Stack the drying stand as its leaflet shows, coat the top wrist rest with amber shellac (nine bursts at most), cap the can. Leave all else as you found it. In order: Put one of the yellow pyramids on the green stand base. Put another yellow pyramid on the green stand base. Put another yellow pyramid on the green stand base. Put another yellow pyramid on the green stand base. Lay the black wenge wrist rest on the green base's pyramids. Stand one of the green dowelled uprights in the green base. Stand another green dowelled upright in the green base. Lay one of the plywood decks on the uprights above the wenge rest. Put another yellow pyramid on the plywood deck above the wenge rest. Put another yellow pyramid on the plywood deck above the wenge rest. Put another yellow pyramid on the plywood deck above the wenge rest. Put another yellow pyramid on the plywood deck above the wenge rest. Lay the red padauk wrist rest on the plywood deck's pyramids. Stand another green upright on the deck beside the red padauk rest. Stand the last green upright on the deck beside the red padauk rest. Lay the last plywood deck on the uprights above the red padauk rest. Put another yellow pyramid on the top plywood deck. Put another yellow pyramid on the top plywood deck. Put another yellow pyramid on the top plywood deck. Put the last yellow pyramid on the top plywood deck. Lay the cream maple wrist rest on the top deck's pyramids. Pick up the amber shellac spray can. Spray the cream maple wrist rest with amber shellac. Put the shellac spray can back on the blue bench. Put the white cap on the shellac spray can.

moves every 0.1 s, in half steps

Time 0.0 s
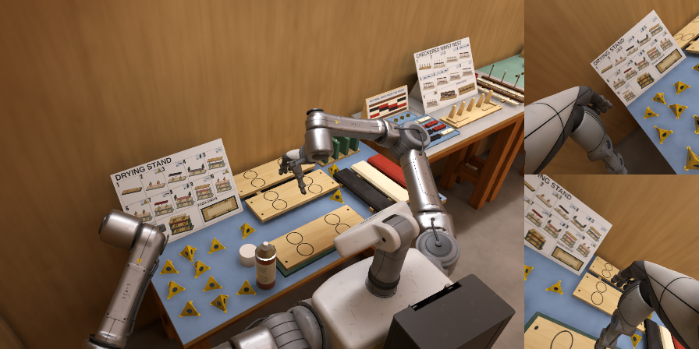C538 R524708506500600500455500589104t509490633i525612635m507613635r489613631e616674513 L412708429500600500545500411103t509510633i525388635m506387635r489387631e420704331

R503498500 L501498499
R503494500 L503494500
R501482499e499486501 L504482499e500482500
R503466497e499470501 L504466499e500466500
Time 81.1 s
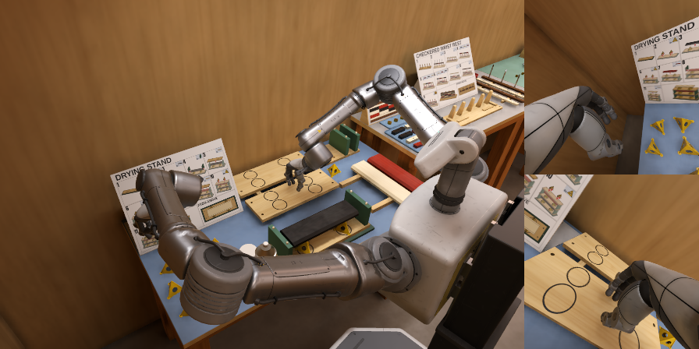C538 R531750550501600502446499584030t515528634i525574635m506573635r489544571e608644554 L428699439500600500595500470039t514477634i526422636m506421635r490457571e482633350

hold
hold
hold
Rt500498501i501504500m500501500
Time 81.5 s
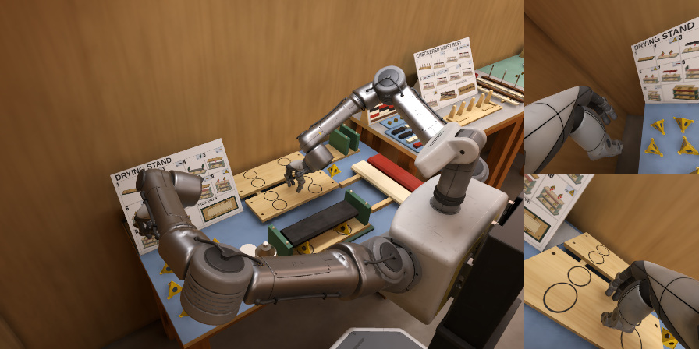C538 R531751550500600502446498584030t515527634i525574635m506573635r489544571e608645554 L428699439500600500595500470039t514477634i526422636m506421635r490457571e482633350

Rt497483502i501522499m501513500r500500506
Rt493458497i501541494m501537496r498509528
Rt492444485i499553483m500555485r496548548
Rt494453480i498543480m499552478r497589532
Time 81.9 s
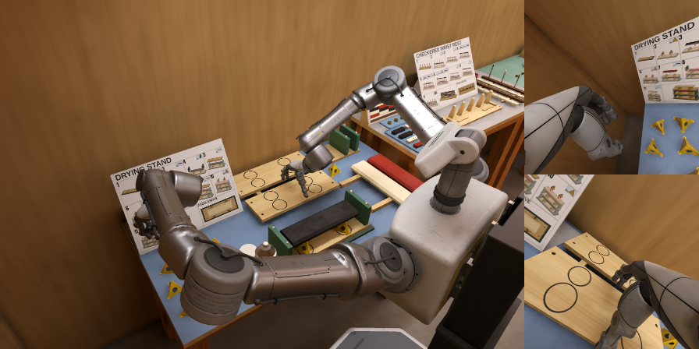C538 R531751550500600502446498584104t507478628i526624625m507620627r484570615e608645554 L428699439500600500595500470039t514477634i526422636m506421635r490457571e482633350

Rt497473483r500582509
Ri500512491m500514490
Rt500496496r503516492
Rr502509494
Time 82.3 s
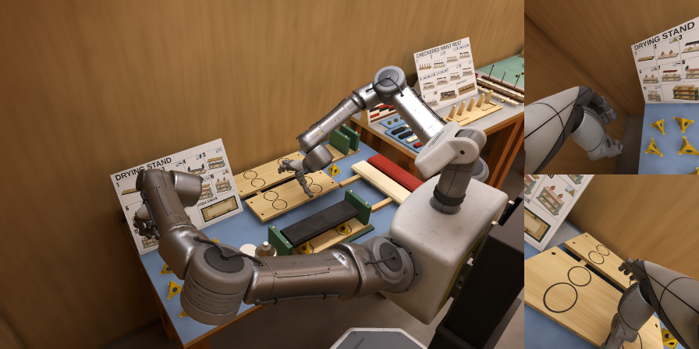C538 R531751550500600502446498584104t506461615i525642613m507642613r488638612e608645554 L428699439500600500595500470039t514477634i526422636m506421635r490457571e482633350

Ri500501499
R503508500t500501501i500496504m500497504r500498504
R501522501t500503502i500495505m500495505r500496504
R501542501i500495505m500495505r500495505
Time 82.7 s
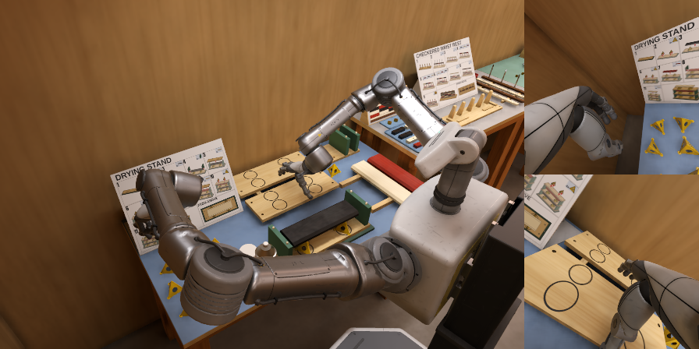C538 R531754550500600502446498584104t506463616i525638616m507639617r488639613e607647554 L428699439500600500595500470039t514477634i526422636m506421635r490457571e482633350

R501558501t500503502m500497503
R501560501i500498502m500498501
R501548501t499506504i500495503m500497501
R503530500t500500499i500499500m500499500
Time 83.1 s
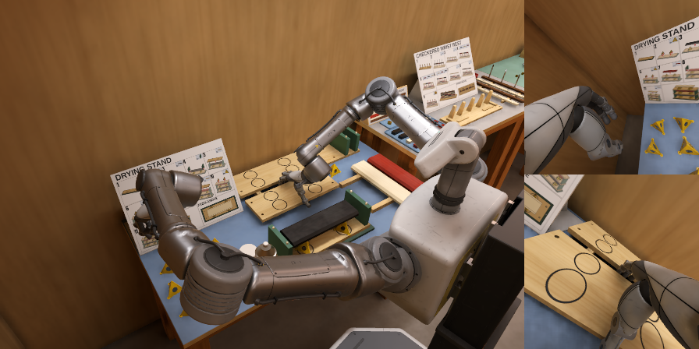C538 R531765551500600502446499584104t506467619i525634619m507635619r488637615e604655555 L428699439500600500595500470039t514477634i526422636m506421635r490457571e482633350

Rt500500499i500501499m500501500
Rt500499499
Ri500501500
hold
Rt500504505i501495505m500496506r499496505
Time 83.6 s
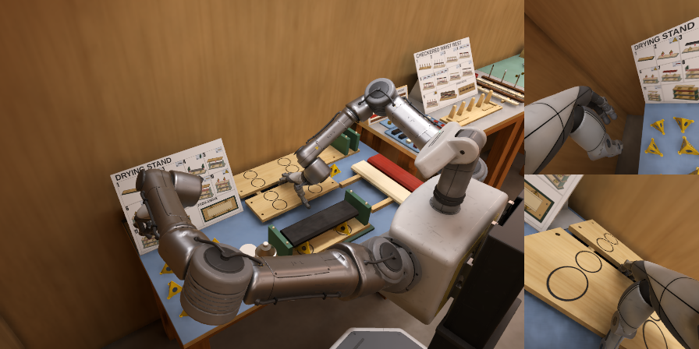C538 R531766551500600502446498584104t506466618i525636618m507636619r488637615e603656555 L428699439500600500595500470039t514477634i526422636m506421635r490457571e482633350

Rt501514510i502493505m500494505r499490506
Rt501511509i501495505m501491506r499487506
R501500499499500501500t502516509i500495505m501490505r499495505
Rt504532511i500495504m502491505r500495505
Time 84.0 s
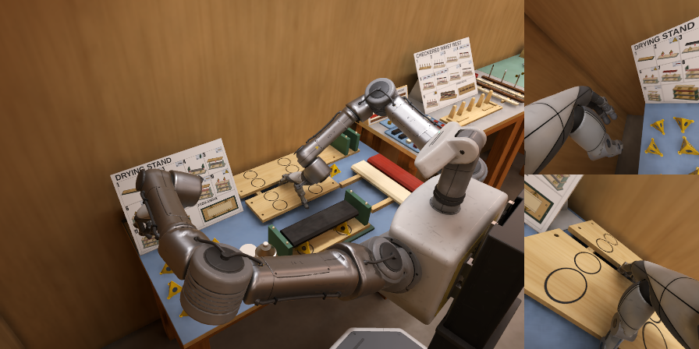C538 R531765551499600502446498584104t507477628i526633623m507630625r487630621e603656555 L428699439500600500595500470039t514477634i526422636m506421635r490457571e482633350

Rt505537510i501486507m503490505
R503502500t505537509m503489504
Rt505537508
Rt505536506
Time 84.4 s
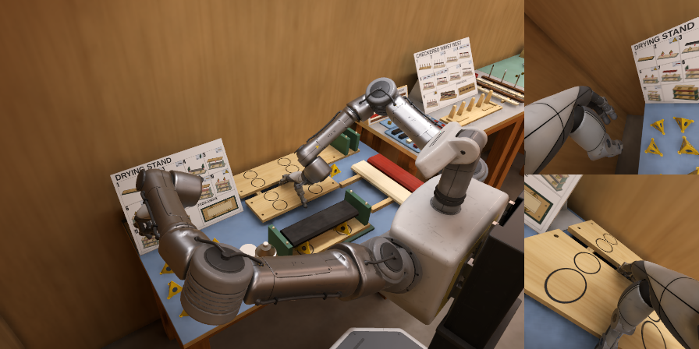C538 R531765551499600501446499584104t508486631i527633623m509631626r488631621e604656555 L428699439500600500595500470039t514477634i526422636m506421635r490457571e482633350

hold
Rt505533506m501488504r500494503
Ri499485507m501487504r500493504
hold
Rt499503500i497487506m498491502r501493503
Rt498514502i497481508m498487503r501491503
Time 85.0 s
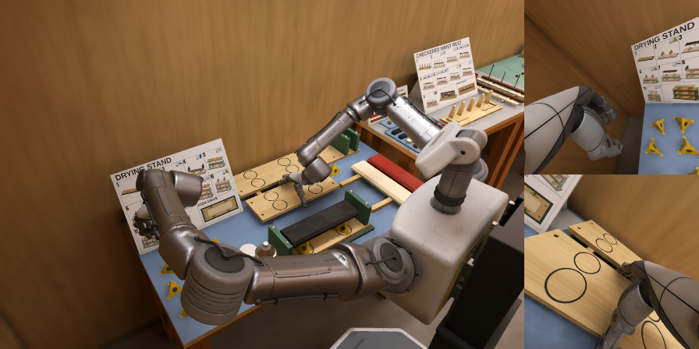C538 R531765551499600501446499584104t509488631i527633623m508631626r488631622e604656555 L428699439500600500595500470039t514477634i526422636m506421635r490457571e482633350

Rt499527503i497475509m498484503r501490504
Rt499530504i499479508m499487503r500494502
Rt499531504m500488503
Rt499532504
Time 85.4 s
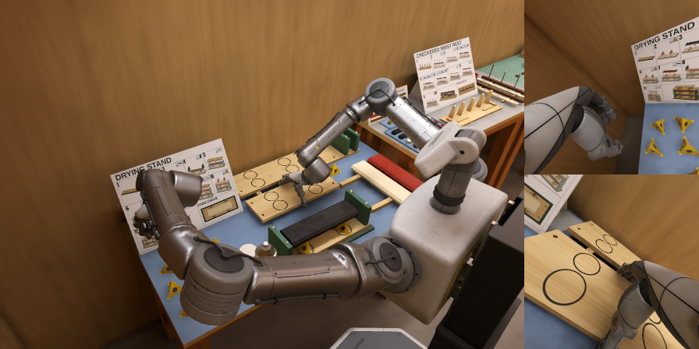C538 R530765551498600502446497584104t508486630i526628625m507627627r488628623e603656555 L428699439500600500595500470039t514477634i526422636m506421635r490457571e482633350

Rt499531504r500496501
Rt499531504r500497501
R503496497t499531504
R506484497t499532504
R503462497t499532504i499482507
R503440497t499531505m500489503
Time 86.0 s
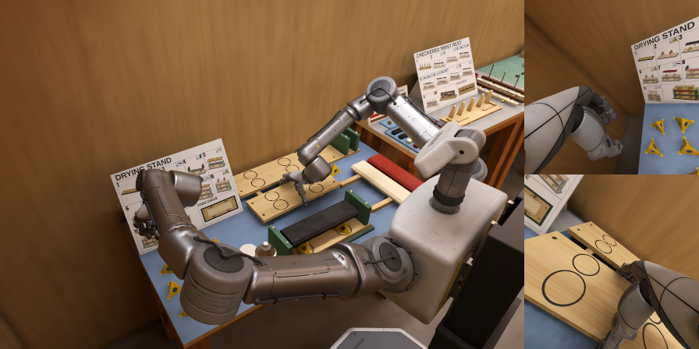C538 R531763551499600501446498584104t508486630i526628625m507626627r488628623e605654555 L428700439500600500595500470039t514477634i526422636m506421635r490457571e482633350

R506412489t499532505e520440492
R510388476t499533505e524422485
R519380453t499534504i499484506
R527388428t499533504r499498501
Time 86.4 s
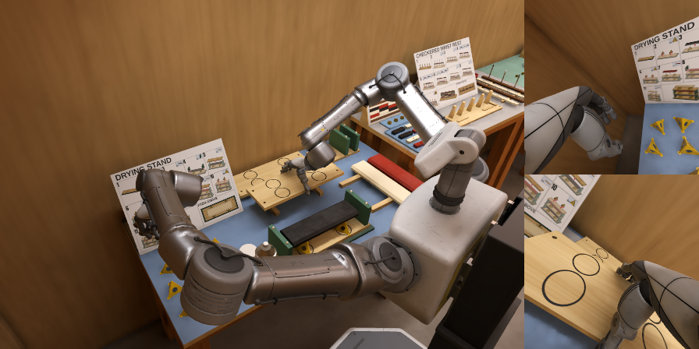C538 R532743546498600501446498584104t508486630i527628625m508626628r488627623e610639553 L428699439500600500595500470039t514477634i526422636m506421635r490457571e482633350

R537414404501500499500t499533504
R545442386t499532504
R548468374501500499500t499533504i499484506e458464463
R549486370t499533504e437476456
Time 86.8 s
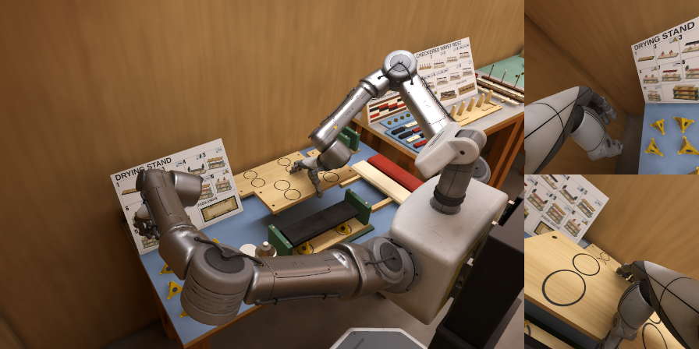C538 R540730524498600503446497584104t508486630i527628625m508627628r487628623e608628547 L428699439500600500595500470039t514477634i526422636m506421635r490457571e482633350

R549500373500500500500t499534504i499485506m500489502e423490450
R547510380t499533504e416502446
R537518404t499533504e421512451
R524526439t499533504
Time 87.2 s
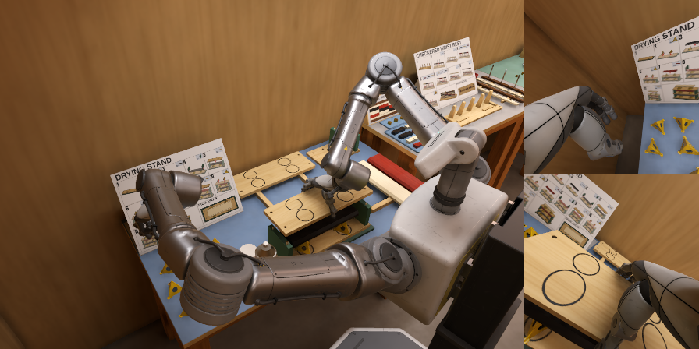C538 R549732500497600503446496584104t508486630i527628625m508627627r487628623e592627537 L428699439500600500595500470039t514477634i526422636m506421635r490457571e482633350

R513524470t499534505
R509512489t499534505i499485506
Rt500535504
Rt500535504
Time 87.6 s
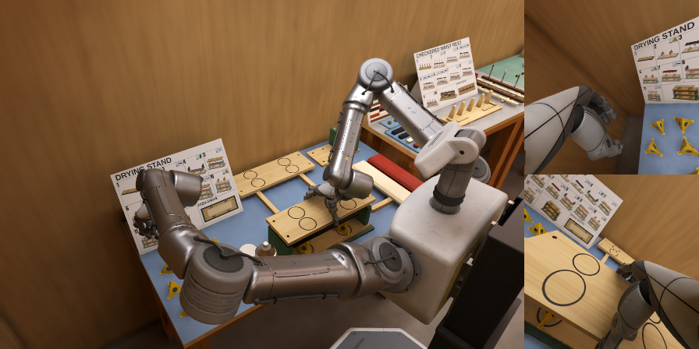C538 R550735496498600503446497584104t508486630i527628625m508627627r487628623e587630535 L428699439500600500595500470039t514477634i526422636m506421635r490457571e482633350

Rt500535504i499485506
Rt499534504m501489503
R501500501499502501500t499535504i499486506
R503506500t499535504
